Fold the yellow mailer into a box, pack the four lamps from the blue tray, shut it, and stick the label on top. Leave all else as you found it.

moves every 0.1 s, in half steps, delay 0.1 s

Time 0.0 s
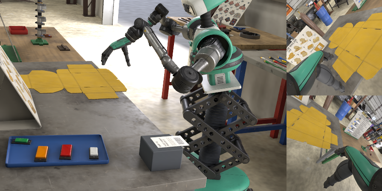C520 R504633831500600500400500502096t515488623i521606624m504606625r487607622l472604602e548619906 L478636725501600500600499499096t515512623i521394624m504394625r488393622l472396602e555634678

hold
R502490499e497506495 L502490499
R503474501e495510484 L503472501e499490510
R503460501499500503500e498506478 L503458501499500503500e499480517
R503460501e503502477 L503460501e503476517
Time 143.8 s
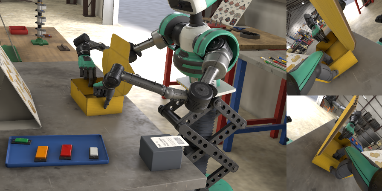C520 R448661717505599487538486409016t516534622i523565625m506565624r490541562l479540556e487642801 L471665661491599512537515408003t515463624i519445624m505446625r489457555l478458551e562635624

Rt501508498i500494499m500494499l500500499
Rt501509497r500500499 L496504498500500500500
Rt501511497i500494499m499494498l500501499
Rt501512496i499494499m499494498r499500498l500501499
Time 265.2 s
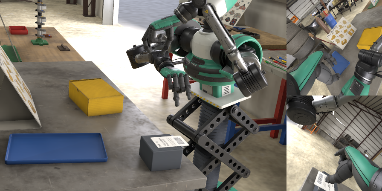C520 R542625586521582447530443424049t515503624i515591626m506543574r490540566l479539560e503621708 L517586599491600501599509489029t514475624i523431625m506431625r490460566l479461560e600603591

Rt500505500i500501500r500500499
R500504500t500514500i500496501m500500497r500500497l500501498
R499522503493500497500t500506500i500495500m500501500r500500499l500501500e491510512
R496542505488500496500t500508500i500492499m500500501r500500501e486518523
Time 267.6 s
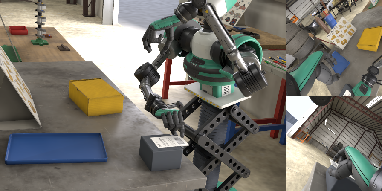C520 R543657580528564429523423440013t515527625i515567626m506543574r490540566l479539560e515643711 L517586599491600501599509489029t514475624i523431625m506431625r490460566l479461560e600603591

Rt500505500i500495500
Rt500504500i500495500
Rt500505500i501495500
Rt500505500i501494500
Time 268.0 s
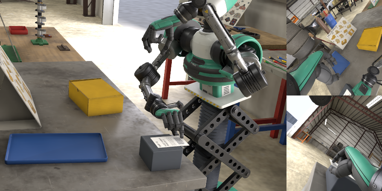C520 R543657580528564429523423440004t515533625i516561626m506543574r490540566l479539560e515643711 L517586599491600501599509489029t514475624i523431625m506431625r490460566l479461560e600603591

Rt500505500i501494500
Rt500505500i500494500
Rt500505500i500499500
Rt500505500
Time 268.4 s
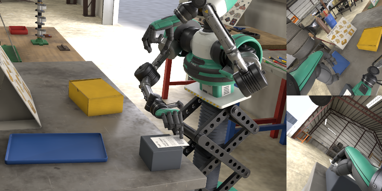C520 R543657580528564429523423440000t515539625i516557626m506543574r490540566l479539560e515643711 L517586599491600501599509489029t514475624i523431625m506431625r490460566l479461560e600603591

Rt500502499i501494498
Rt500506497i501489497m500500498r500500498l500500498
Rt501506497i502488496m500500497r500500497
Rt500507497i502487496m500500497l501500497
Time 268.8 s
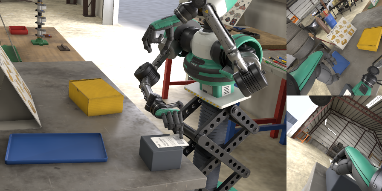C520 R543657579528564428523423440000t515542623i516556626m506543572r490540565l478539558e515643710 L517586599491600501599509489029t514475624i523431625m506431625r490460566l479461560e600603591

Rt500507497i502487495m500500497r500500497
R499502503t501508497i503486495m500500497r500500497l501501498
Rt501509497i503485494m500500497r500500497l500500498
Rt501510497i503484494m500500497r500500497l500500498
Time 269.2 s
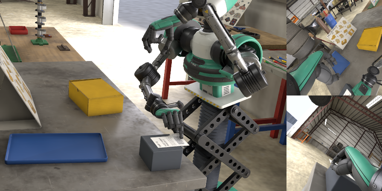C520 R543657579528564428523423440000t516543623i517555626m506544569r490540561l479540556e515643710 L517586599491600501599509489029t514475624i523431625m506431625r490460566l479461560e600603591

R502498503i502483493m500500497r500500497l500500498
R505482504m500500497l500501498
R510464508t501509496m500500497r500501498l500501498e463462501
R511446514i502484494m500501498l500501498e450444502
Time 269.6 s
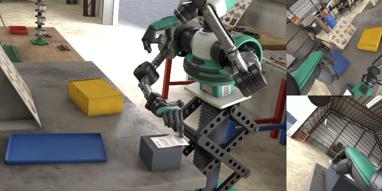C520 R544653580528564428523423440000t515543623i517553625m506544565r490540558l478541553e511639711 L517587599491600501599509489029t514475624i523431625m506431625r490460566l479461560e600603591

R508438516t502510496i502486495m500501498r500501498l500501498e448434503
R504430519500498500500t502511496r500501499
R496432528
R474454553503498501500r499502499
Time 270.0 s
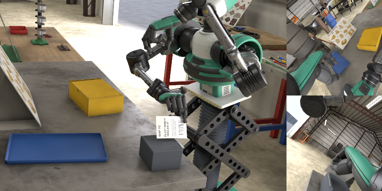C520 R544639584528564428523423440000t516543623i518552626m506545563r490541557l478542551e500624713 L517586599491600501599509489029t514475624i523431625m506431625r490460566l479461560e600603591

R455478576503496501500
R445488587
R444490590500496500500
R446488588501494502500
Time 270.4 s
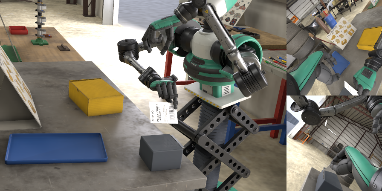C520 R533635602529565429525424440000t516543623i518552626m506545563r490543556l478542551e488620730 L516586599491600501599509489029t514475624i523431625m506431625r490460566l479461560e600603591

R445488587503494501500e473516591
R445490587503494501500e480516591
R443490588e487520592
R443490588501494502500t503512495e496522591
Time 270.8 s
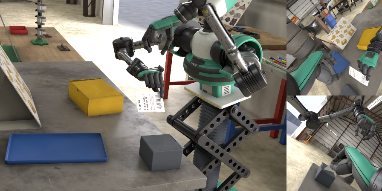C520 R522633621530566431527425440000t516543623i518552626m506545563r490543556l478542551e483623749 L517586599491600501599509489029t514475624i523431625m506431625r490460566l479461560e600603591

R443490588503494501500e501520588
R443494588503494501500e507518585
R442498586e512516582
R439500585501496502500e516512577
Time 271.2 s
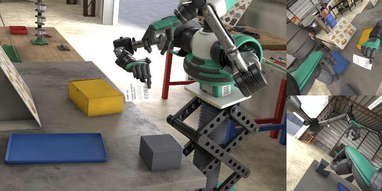C520 R510631640532567433529426440000t516543623i518553626m506545563r490543556l478542551e484626768 L517586599491600501599509489029t514475624i523431625m506431625r490460566l479461560e600603591

R437506585501496502500e518510573
R436508583502494499500e519506566
R436508583502494499500e522506559
R436508583501496502500e526514552
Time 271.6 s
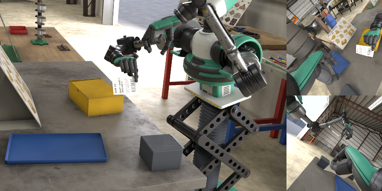C520 R497632658534567434531426440000t516543623i518553626m506545563r490543556l478542551e488627783 L517586599491600501599509489029t514475624i523431625m506431625r490460566l479461560e600603591

R434510584501496502500e526512547
R434512584e524510539
R434512584503496501500e521506534
R436512583503496501500e519508528
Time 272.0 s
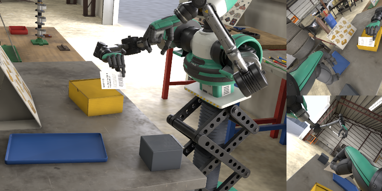C520 R483634676535568436532427440000t516543623i518553626m506545563r490543556l478542551e494629793 L517586599491600501599509489029t514475624i523431625m506431625r490460566l479461560e600603591

R434510584503496501500t504512495e516506523
R435510586503496501500e514508515
R441510577501496502500e511508510
R465508547
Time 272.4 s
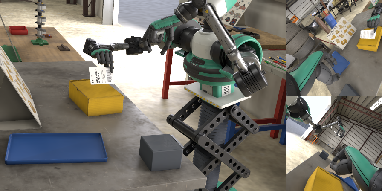C520 R470636693535569437534428440000t517543623i518553626m506545563r490543556l478542551e497630797 L517586599491600501599509489029t514475624i523431625m506431625r490460566l479461560e600603591

R487504517
hold
hold
hold
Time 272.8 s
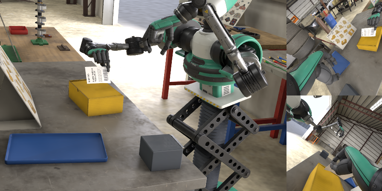C520 R468636695536569438535428440000t517543623i518553626m506545563r490543556l478542551e497630797 L517586599491600501599509489029t514475624i523431625m506431625r490460566l479461560e600603591

hold
R500502500
hold
hold
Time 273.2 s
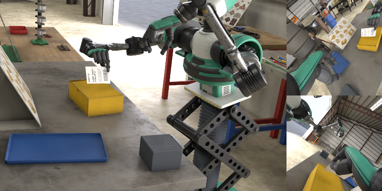C520 R468636695536569438535428440000t517543623i518553626m506545563r490543556l478542551e497630797 L517586599491600501599509489029t514475624i523431625m506431625r490460566l479461560e600603591

R500504500 L497502507
R504522495500508500500t504509497i500489495 L477520532498502497500
R507540491500516500500t504508497i500490496e521522515 L456540559499506494500
R503544498500514500500t504507498i500491497 L446548574498508492500
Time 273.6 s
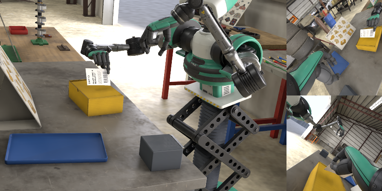C520 R469641694532570436531428438000t516542623i517553625m506545563r490543556l478542551e499632798 L512591605494600501599506487029t514475624i523431625m506431625r490460566l479461560e596604592

R499540505t503506498i500492497 L445548575498508492500
R494532513500502500500i501492497 L445546575499506494500
R493528516t503506498i501494498 L446548574499506494500
R491524517 L448548576499508494500
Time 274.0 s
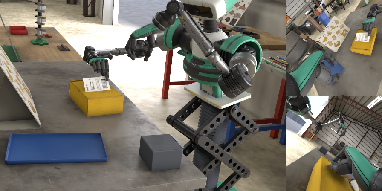C520 R468648696530569435529428437000t517542624i517553626m506545563r490543556l478542551e502635800 L500601622499600499598500482029t514475624i523431625m506431625r490460566l479461560e585607595

R491520517 L446548577498508492500
R495512510t502505498 L445550575498506492500
Rm500500501r500500501 L446548574499506494500e448504529
Rl501500501 L446548574499508494500
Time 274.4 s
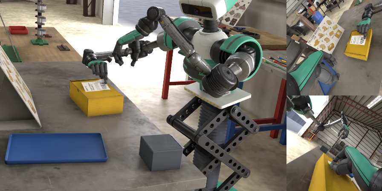C520 R467651698531569435529428437000t517542623i517553626m506545563r490543556l478542551e502635800 L489612638505600497597494477029t514475624i523431625m506431625r490460566l479461560e572609601

R500498500 L446548574499508494500
Ri501495498 L446548574499506494500
L446548574499506494500
L446548574499508494500
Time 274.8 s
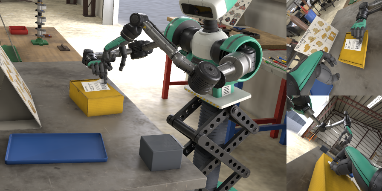C520 R467651698530569435529428437000t517542623i517553626m506545564r490543557l479542552e502635800 L477623654511599496595488472029t514475624i523431625m506431625r490460566l479461560e560610611

L448548576499508494500
L448548576499506494500
L446548574499506494500
L445548575499508494500
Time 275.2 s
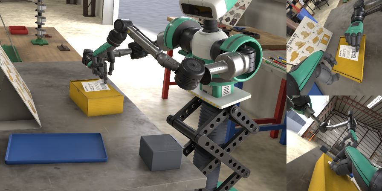C520 R467651698530569435529428437000t517542623i517553626m506545564r490543557l479542552e502635800 L466633670517598494593482467029t514475624i523431625m506431625r490460566l479461560e548611625

L449550570497508495500e461484570
L466554548e479480538
L483554522500502500500e495490510
L494536506e500498500
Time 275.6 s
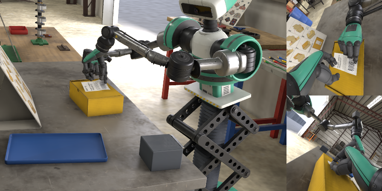C520 R467651699530569435529428437000t517542623i517553626m506545564r490543557l479542552e502635800 L459645681520598491590478463029t514475624i523431625m506431625r490460566l479461560e543608635

hold
hold
hold
L502510499
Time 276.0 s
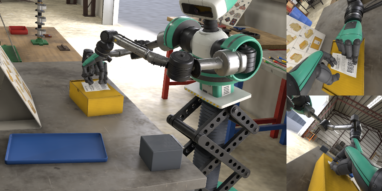C520 R467651698530569435529428437000t517542623i517553626m506545564r490543557l479542552e502635800 L458647681520598492591479463029t514475624i523431625m506431625r490460566l479461560e543608634

L502520499
L502526499
L502524499500502500500
L502524499
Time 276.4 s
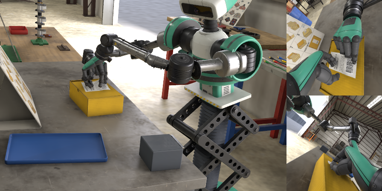C520 R467651698530569435529428437000t517542623i517553626m506545564r490543557l479542552e502635800 L459652681520598492590479463029t514475624i523431625m506431625r490460566l479461560e543611634

L502522499
L502520496
Li501497501
L504516495i501496502
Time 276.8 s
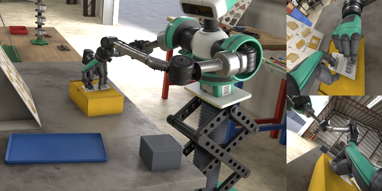C520 R467651698530569435529428437000t517541623i517553626m506545564r490543557l479542552e502635800 L458653681518598493591481462028t514475624i523434624m506432625r490460566l479461560e544612634

Li501495502
Lm501499501
L505512497i501494502m500499501
L505508497i501493502
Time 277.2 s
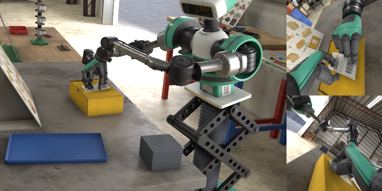C520 R467651698530569435529428437000t517541623i517553626m506545564r490543557l479542552e502635800 L458653681518598493591481462028t514475624i523433625m506431625r490460566l479461560e544612633

hold
Rt501506498
Li501493502
hold
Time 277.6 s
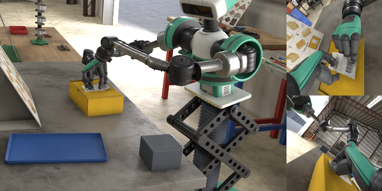C520 R467651698530569435529428437000t517541623i517553625m506545564r490543557l479542552e502635800 L459653681518598493590480462029t514475624i524432625m506430626r490460566l479461560e544612633

Rt501505499i500496499
Rt500502500i500499500 Li501493501
Rt500499500i500501500 Li501492501
Ri500501500
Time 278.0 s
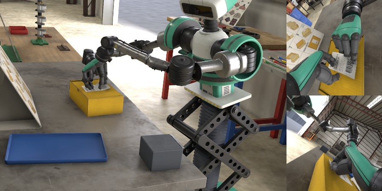C520 R467651698530569435529428437000t516540624i516554626m506545564r490543557l479542552e502635800 L459652681518598493590480462029t514475624i524432626m506430626r490460566l479461560e544612633

Rt501498500i500502500 Li501492501
Rt501498500i500503500
Rt500494500i499507500m500500502r500499501l500499501 Li501492501
Rt500491500i499507500m500498504r500498503l500498503
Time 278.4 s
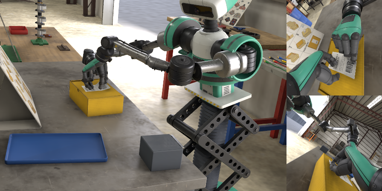C520 R467651698530569435529428437000t516538624i516557626m506545564r490542557l479541552e502635800 L459652681519598493590480462029t514475624i524431625m506430626r490460566l479461560e544612633

Rt499490500m500498505r500498504l500499502
Rt499490501m500500503r500497504l501498503 Lm500500499
Rt499490501m500500502r500500505l501498503 Li501492501
Rt499489502m500500502r500500504
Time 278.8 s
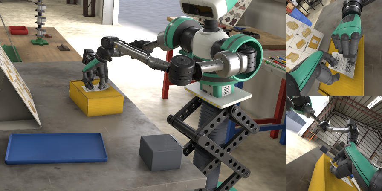C520 R467651698530569435529428437004t515534623i516562626m506543569r490539563l479539556e502635800 L459652681518598493590480462030t514475624i524431625m506431625r490460566l479461560e544612633

Rt499489502m500500502r500501503l500500502
Rt499489503m500500502r500500502
R496504505t499488503m500500502l500500501
R492504514m500500502l501500501
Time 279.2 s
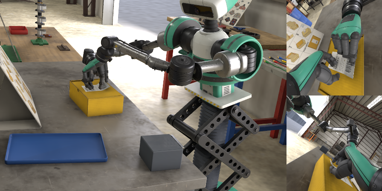C520 R467650698530569435529428437005t515533623i516562626m507543571r490540566l478538558e502635800 L459652681519598493590480462030t514475624i524431625m506430625r490460566l479461560e544612633

R485504525t499487503m500500502
R475500540t499487502m500500502l500501501e506504506 Li501493502
R466496548
R449496535m500501501
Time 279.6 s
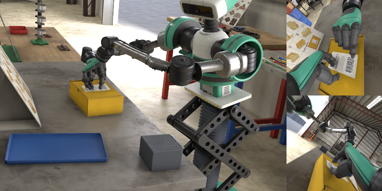C520 R463649706530569434529428437009t515529625i516562626m507543574r490540566l478539559e503635801 L459652681518598493590480462030t514475624i524431625m506430625r490460566l479461560e544612633

R433496517
R436506501t499494501
R450516495t499496501
R472528496t499497501 Li501492501
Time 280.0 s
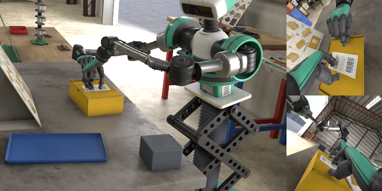C520 R450649708531569434529428438010t517528625i516562626m507544574r490540566l478539559e497637792 L459652681518598493590480462030t514475624i524431626m506430625r490460566l479461560e544612633

R489536497t497495501 Li501492501
R496532498t495492501
R500526496t494487502
Rt494483503 Li502492501
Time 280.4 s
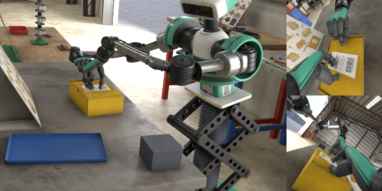C520 R449652708530569435530428437000t518539622i516562626m507544574r490540566l478539559e497637790 L459652681518598492591480462030t514475624i523430625m506430625r490460566l479461560e544612633

Rt493480504
Rt493478504 L501510502i502493501
Rt492476504 L522510513
Rt492475504 L546508526
Rt491473504 L558506531
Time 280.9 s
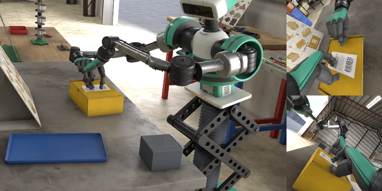C520 R449652708530569435530428437000t518539622i516562626m507544574r490540566l478539559e497637790 L462652682518598492591480463032t514475624i524427626m506430625r490460566l479461560e545613630

Rt491471503 L560504527i501498501
R499520494t491470503 L555504509i501501500
Rt490468503 L545504489i500503500
Rt490467502 L509502472i500505499
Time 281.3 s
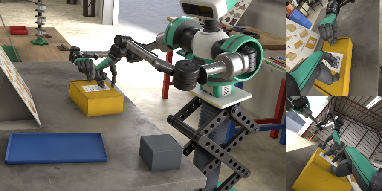C520 R449652708531569434530428438000t517538623i516562626m507544574r490540566l478539559e497637790 L474651686518598492591480463033t514475624i525424626m506430625r490460566l479461560e550615624

Rt490466502 L470502462i499505500
Rt490465501 L447504462i499504499
Rt490465501 L439508464
Rt490464501 L438508467
